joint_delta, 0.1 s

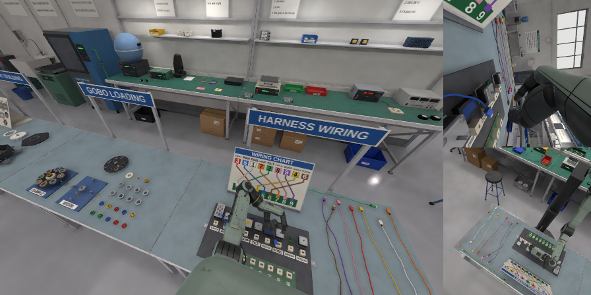R joints 86 25 59 -65 -108 55, -91 -457 911, -43 62 -66, -90 -35 26, 12, tips 19 34 149, 21 79 151, 8 53 89, -13 48 80. Torso joints 753. Base. Head -68 42. Camera 61 -78 1740, 27 -69 -67, -93 -37 0

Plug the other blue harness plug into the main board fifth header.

R500525423510508533501t500499500i500500500m500500500r500500500 B500500500 E500500
